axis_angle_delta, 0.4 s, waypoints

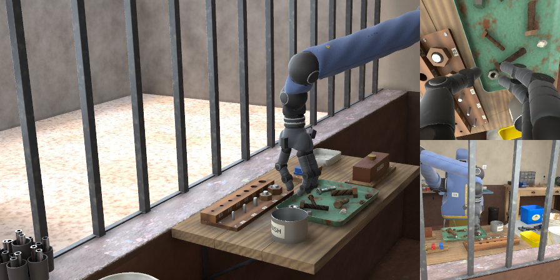R 729 163 68, -5 0 -100, -100 -1 5, 34, tips 0 -28 175, 15 29 177, -15 29 177. Base. Camera -481 1351 684, 78 -57 -27, -60 -80 -4

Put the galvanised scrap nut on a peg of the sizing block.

position: -0.5 1.0 -0.1; rotation: -0.02 -0.04 -1.00 39.5; gripper: 2.3; thumb: 0.0 0.7 0.0; index: 0.0 -0.7 0.0; middle: 0.0 -0.7 0.0
